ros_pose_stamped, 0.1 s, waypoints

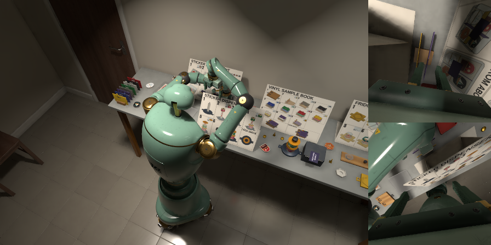R 411 10 330, 0 0 -100, 0 -100 0, 110. L 557 14 83, 2 2 -100, 96 29 3, 30. Base. Camera -478 -701 1455, 41 47 -78, 69 -72 -7
right_pose: {position: {x: 0.4114, y: 0.0105, z: 0.3297}, orientation: {x: 1.000, y: 0.000, z: -0.001, w: 0.000}}
right_gripper: {position: 0.1100}
left_pose: {position: {x: 0.5571, y: 0.0136, z: 0.0830}, orientation: {x: 0.595, y: 0.803, z: 0.015, w: 0.001}}
left_gripper: {position: 0.0300}
base: {forward: 0.0000, left: 0.0000, turn_left: 0.000}

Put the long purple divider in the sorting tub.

right_pose: {position: {x: 0.4114, y: 0.0103, z: 0.3295}, orientation: {x: 1.000, y: 0.000, z: -0.001, w: 0.000}}
left_pose: {position: {x: 0.5501, y: 0.0137, z: 0.0680}, orientation: {x: 0.591, y: 0.807, z: 0.009, w: 0.001}}
base: {forward: -0.0001, left: -0.0001, turn_left: 0.000}
